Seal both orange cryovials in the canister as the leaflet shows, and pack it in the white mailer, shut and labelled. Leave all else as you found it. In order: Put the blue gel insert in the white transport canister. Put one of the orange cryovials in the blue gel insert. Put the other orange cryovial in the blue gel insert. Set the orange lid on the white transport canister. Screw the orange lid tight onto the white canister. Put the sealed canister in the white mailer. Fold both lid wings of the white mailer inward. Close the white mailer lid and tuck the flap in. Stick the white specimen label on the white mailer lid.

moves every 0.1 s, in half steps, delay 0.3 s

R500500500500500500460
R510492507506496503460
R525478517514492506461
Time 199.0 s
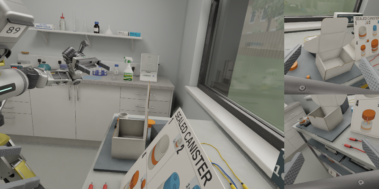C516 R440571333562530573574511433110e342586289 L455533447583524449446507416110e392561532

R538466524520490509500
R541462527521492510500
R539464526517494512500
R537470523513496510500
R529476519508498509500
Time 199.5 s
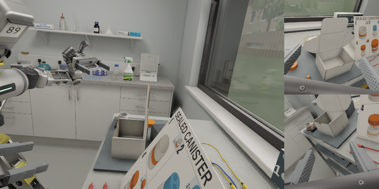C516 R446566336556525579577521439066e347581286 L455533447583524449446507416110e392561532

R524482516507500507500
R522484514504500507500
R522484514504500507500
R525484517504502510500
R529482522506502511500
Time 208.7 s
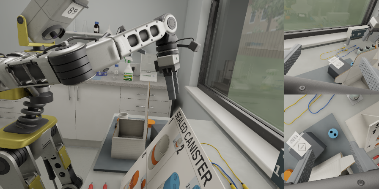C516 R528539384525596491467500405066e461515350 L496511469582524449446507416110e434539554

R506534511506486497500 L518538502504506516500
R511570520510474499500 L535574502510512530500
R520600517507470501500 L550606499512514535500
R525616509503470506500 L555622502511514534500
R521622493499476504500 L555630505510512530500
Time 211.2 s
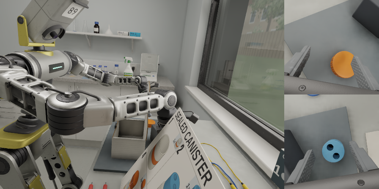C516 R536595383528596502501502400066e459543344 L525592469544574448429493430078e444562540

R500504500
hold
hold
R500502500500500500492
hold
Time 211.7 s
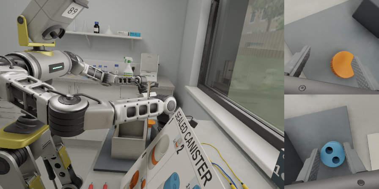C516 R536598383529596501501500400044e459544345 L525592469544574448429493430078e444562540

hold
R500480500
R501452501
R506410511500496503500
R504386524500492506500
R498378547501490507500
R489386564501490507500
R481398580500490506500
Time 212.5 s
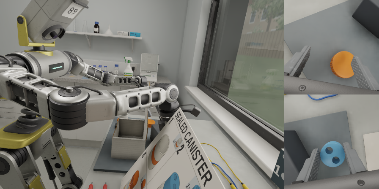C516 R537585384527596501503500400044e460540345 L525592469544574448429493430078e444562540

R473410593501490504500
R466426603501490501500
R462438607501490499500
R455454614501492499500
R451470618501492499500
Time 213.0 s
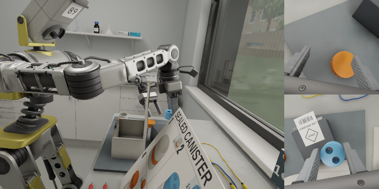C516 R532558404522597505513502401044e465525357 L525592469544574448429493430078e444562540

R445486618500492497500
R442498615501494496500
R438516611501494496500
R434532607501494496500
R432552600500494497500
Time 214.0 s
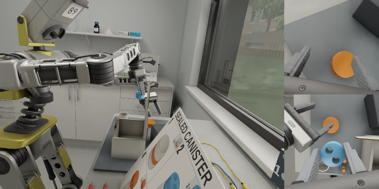C516 R502561461527596508525501403044e467523388 L525592470544574448429493430078e444562540

R457574519499496501500
R470554510
R484528504
hold
hold
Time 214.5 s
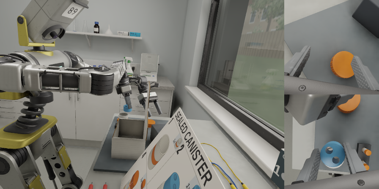C516 R488584471527596508528500404044e466534394 L525592469544574448429493430078e444562540

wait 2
R490504498
R479510496
R482514496
R493518499
R497524500
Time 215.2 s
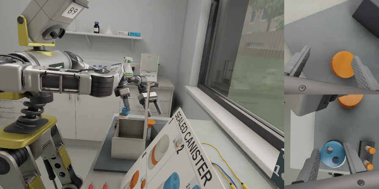C516 R486586471527596508528500404044e466536395 L525592469544574448429493430078e444562540

R499526501500500500514
R500518500
hold
R500502500
hold
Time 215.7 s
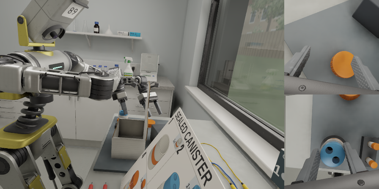C516 R483592471527596508528500404058e466539394 L525592469544574448429493430078e444562540

hold
R499480499 L491494503507506501500
R493458496501500499470 L483490505511510503500
R486444480501504493500
R481446463500508486500 L494498503503502500500
R478454443499512479500e508478462
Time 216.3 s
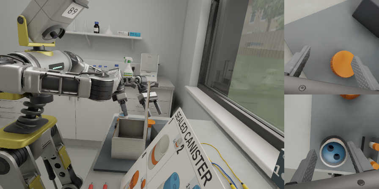C516 R483591471527596508528500404058e466539394 L524592470543575449428494431078e444561540

R477468430499516476500
R480488428502518476500
R485508436503516477500
R493520456504510482500
R499524479507506487500
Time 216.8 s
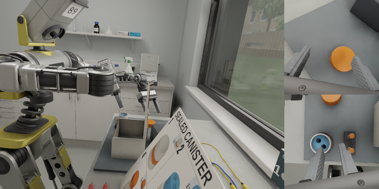C516 R478579459542591506520497402028e468532385 L523590470541577450426496433078e444560541

R501518493507502493500
hold
hold
hold
R510526502
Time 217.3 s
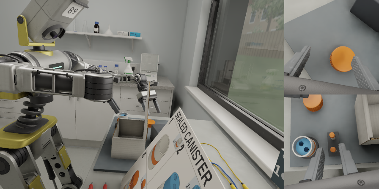C516 R476582450555583506511500401028e468534378 L523591470541577450426496433078e444560541

R518552502
R516552502
R508532500
R503518500
R503512500500500500480
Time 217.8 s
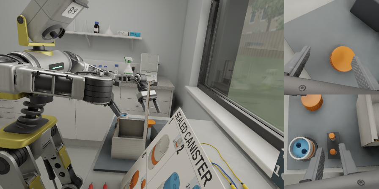C516 R478588450555583506511500401028e468537377 L523591470541577450426496433078e444560541

R503506500
R501504501
hold
R500504500500500500496
hold
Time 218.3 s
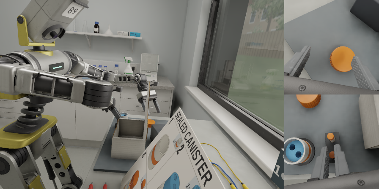C516 R479593450555583506511500401011e468540377 L523590470541577450426496433078e444560541

hold
R500486500
R501466504499496501500
R507436524500480503500
R512422550500462503500
R522438582503444500500
R524470602503432497500
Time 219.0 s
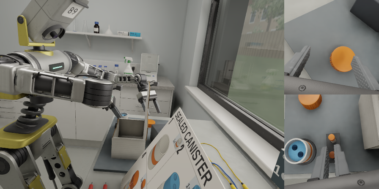C516 R480590450555583507512500401011e468538377 L523591470541577450426496433078e444560541

R519508582500442497500
R509532550500458497500
R503538520501478499500
R500526506
R500514500
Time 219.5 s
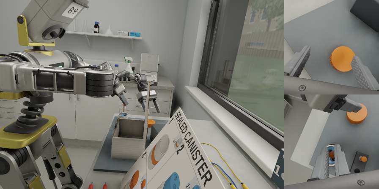C516 R484579470546583531556500417011e468532381 L523591470541577450426496433078e444560541

hold
hold
hold
R499500501
R499502504
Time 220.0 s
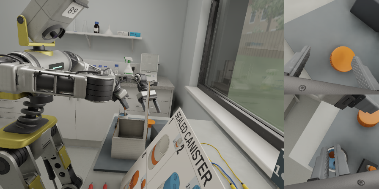C516 R485585472543583536564500423011e468536381 L523590470541577450426496433078e444560541

R499506504
R500510503
R500512500
R500512500
R500512500
R500512500
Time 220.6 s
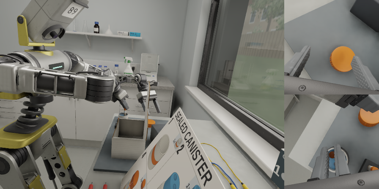C516 R485586473543583536564500423011e468536381 L523591470541577450426496433078e444560541

R500512500
R500510500
R500510500
R500512500
R500512500
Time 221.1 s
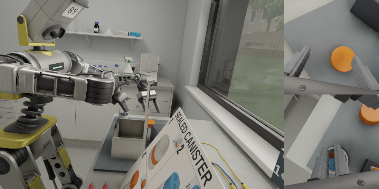C516 R485589473543583535563500423011e468538382 L523591470541577450426496433078e444560541

R500512500
R500510500
R500506500
hold
hold
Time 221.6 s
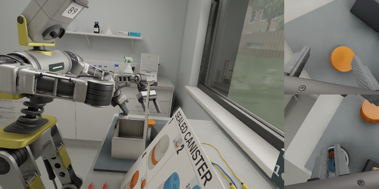C516 R485592473543583536563500423012e467540382 L523591470541577450426496433078e444560541

R500500500
hold
hold
hold
R500500500500500500515
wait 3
R500498500
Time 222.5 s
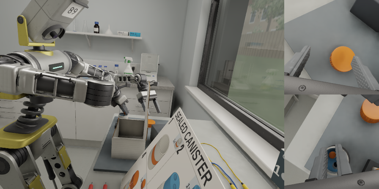C516 R485592473543583536563500423027e467540382 L523591470541577450426496433078e444560541

R494482494
R492462483
R494446450499502501500
R500442417500506503500
R505460402500508500500
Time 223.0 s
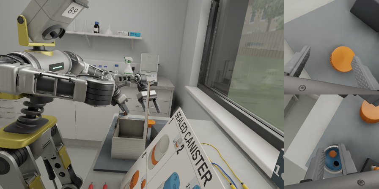C516 R484590472543583536564500423026e467539381 L523591470541577450426496433078e444560541

R508484408499508499500
R509506441
R507518470500504500500
R504518490
hold
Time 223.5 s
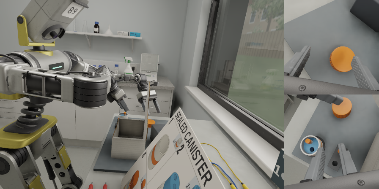C516 R484580451545583533559500419026e467534363 L523590470541577450426496433078e444560541

hold
hold
R508528503
R515552507e500522508
R514550506
R507532504
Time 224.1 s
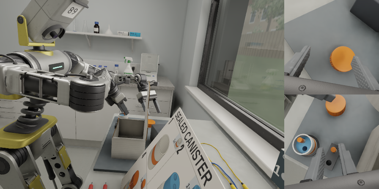C516 R485583449545583533558500419026e466535359 L523591470541577450426496433078e444560541

R503518503 L500500500
R501512501500500500481
R501506501
R500504500
hold
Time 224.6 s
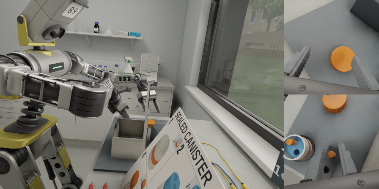C516 R488592450545583533558500419026e466540361 L523590470541577450426496433078e444560541

R501504499500500500496
hold
hold
R501488499
R499468501
R493438518
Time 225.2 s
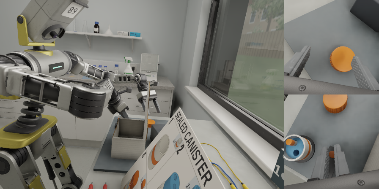C516 R488593451545583533559500419011e465541361 L523590470541577450426496433078e444560541

R484426541500498500500
R474440570500494500500
R465470587500492500500e509478586
R471504568500492500500
R484528535
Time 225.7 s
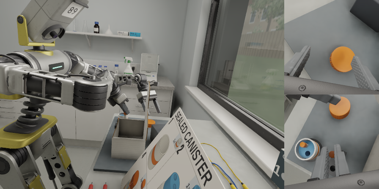C516 R486582455545583533559500419011e467535364 L523590470541577450426496433078e444560541

R496534513500498500500
R499524504
R499512501
hold
hold
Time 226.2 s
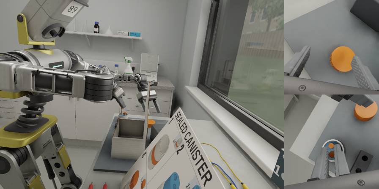C516 R481583469543583535563500422011e468535378 L523591470541577450426496433078e444559541

hold
R500502500
R499504501
R499508501
R499512501
R500512500
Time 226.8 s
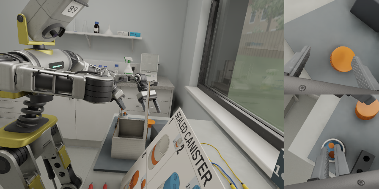C516 R481585469543583535563500422011e468536378 L523590470541577450426496433078e444559541

R500512500
R500512500
R500512500
R500512500
R500512500
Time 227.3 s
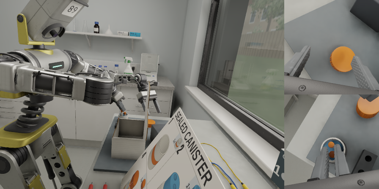C516 R480588469543583535563500422011e468537379 L523590470541577450426496433078e444559541

R500512500
R500512500
R500512500
R500512500
R500508500
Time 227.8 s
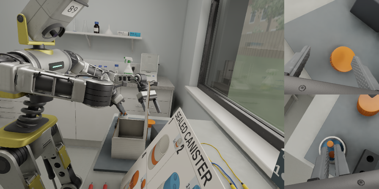C516 R480591469543583535563500422011e467539379 L523590470541577450426496433078e444559541

hold
R500500500
hold
hold
hold
hold
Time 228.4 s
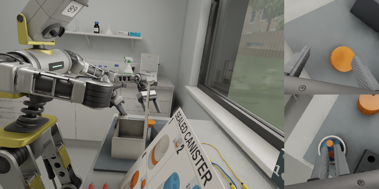C516 R480592469544583535563500422011e467540379 L523590470541577450426496433078e444559541

hold
R500500500500500500515
hold
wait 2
R497490497500498500540 L493504490504500501500
R492468491500498500540 L478510469511500503500
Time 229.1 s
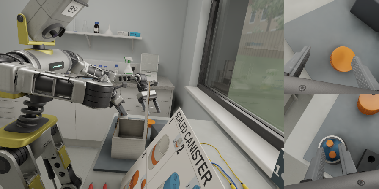C516 R480592469543583535563500422026e467540379 L523590470541577450426496433078e444559541

R487456490490482496520 L472518457514502503500
R487466490472450491500 L479528467511502503500
R487478490458424485500 L492534483
R486484489455414485500 L499532493
R483482486458412485500 L503526497
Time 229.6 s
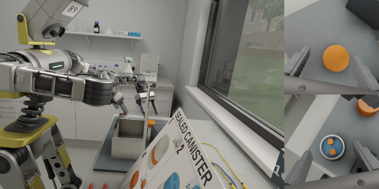C516 R479587468542583535567497426076e468537377 L519592465539580455426499433078e446560539

R483482483459410487500 L503518497
R482482479461408488500 L501512499500500500472
R480480477462408490500
R479478476465408493500
R479478476466406494500
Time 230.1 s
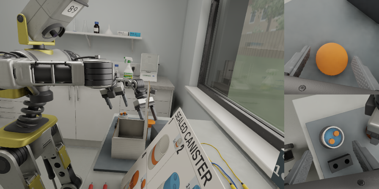C516 R475581464529591528595470498076e468523378 L519600463538582457426500433078e446563536

R479480476470404495500 L500492500
R482482476472404497500 L500476500
R483486477475404500500 L489456497501502499500
R485488481476404501500 L461440491501506499500
R486490483477402503500 L431436486500510500500
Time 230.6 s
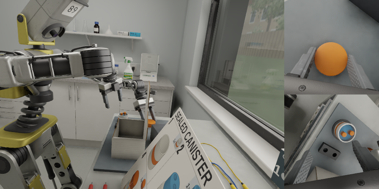C516 R469576458515597517558477578076e467516377 L518600463538582457426500433058e446563536

R490494487479402504500 L405442483499514501500
R493496490483404505500 L397458486499514504500
R496498493484410507500 L401478493499512504500
R497498494487422507500 L421494502499510501500
R499500499490442507500 L446508511500506500500
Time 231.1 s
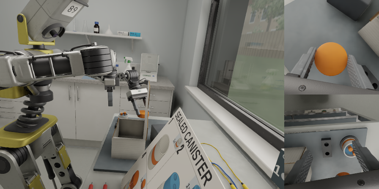C516 R466573453504600504475497597076e467515379 L505586460536581455421501438058e444558541

R499500499493462504500 L469512511501502499500
R499500499499482501500 L487508507
hold
R501500499500500500500
hold
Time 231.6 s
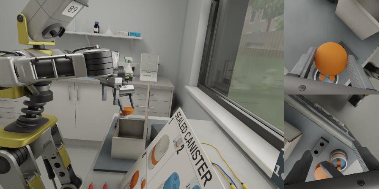C516 R465572452499600494423503564076e467517383 L487584461533582452417500444058e435555549

hold
L490504513
L480506528
L476508535
L477510531
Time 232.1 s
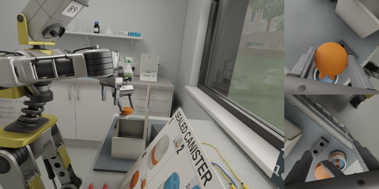C516 R465572452499600494422503562076e467517383 L487584461533582453417500444058e435555549

L486518520
L494524508
L499526501
L500520500
L500512500
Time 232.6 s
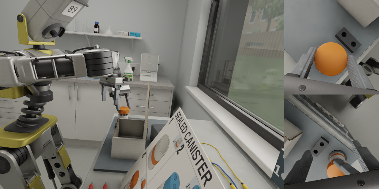C516 R465572452499600494422503562076e467517383 L482587468533582453417501444058e426550555

hold
hold
hold
hold
L500500500
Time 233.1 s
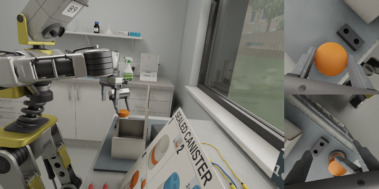C516 R465572452499600494422503562076e467517383 L482591469533582452417500444058e425551555

hold
hold
hold
L500500500500500500518
hold
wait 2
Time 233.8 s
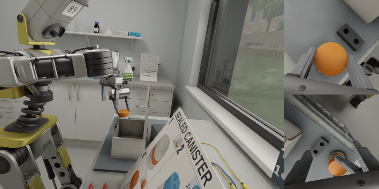C516 R465572452499600494422503562076e467517383 L482591469533582453417500444059e425551555

hold
L501506499492500494500
L501514499482498487500
L500518500473498481500
R500500503 L500518500468498476500
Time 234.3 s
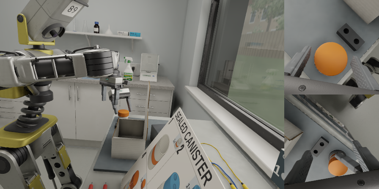C516 R465572452499600494422503562076e467517383 L482591469533581452417500444076e425551555

R515506519506494500500 L501520501464498474500
R536514540511486500500 L501520501462498473500
R556524560517480500500 L501518501462498473500
R567532574524478499500 L499518501462498473500
R556542566516480499500 L497514503469498477500
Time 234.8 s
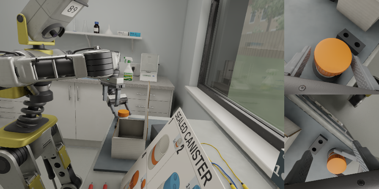C516 R467573454499600497420501560076e467518383 L482596469548558433419500442076e414546560

R539550546500480497500 L497510503475498483460
R522546526490484496500 L499504501485500490460
R511532511487488496500 L500502500493500496460
R504518501492492497500 L501502499500500500490
R500506500496496499500 L501502499501498501490
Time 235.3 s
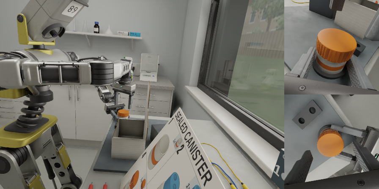C516 R480583469498600505410496544076e466526394 L481600469557526422420500441052e409550560

L501502499501500501490
L500502500500500500500
hold
hold
R501514501
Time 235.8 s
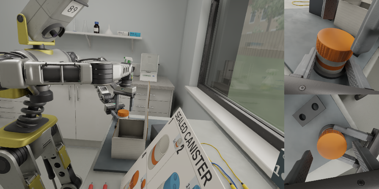C516 R481587470500600500408500540076e465527400 L481600469557525422419500441052e409550560

R501526501
R500530500
R500522500500500500474
R500514500
R501508499500504500500
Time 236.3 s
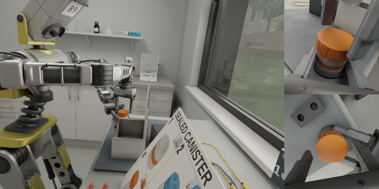C516 R481590470500600500408500540076e465529400 L481600469558525422420500440052e409550560

R501508499500518500500
R501508499499538499500
R501510499499566499500
R501510499499592499500
R501510499499604499500
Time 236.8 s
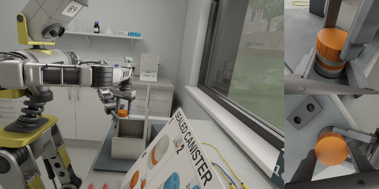C516 R481592470499600500412499548059e465530400 L481600469558525422420500440052e409550560

R501510499499608501500
R501510499499608501500
R501510499499608501500
R500510500497608500500
R500510500499608501500
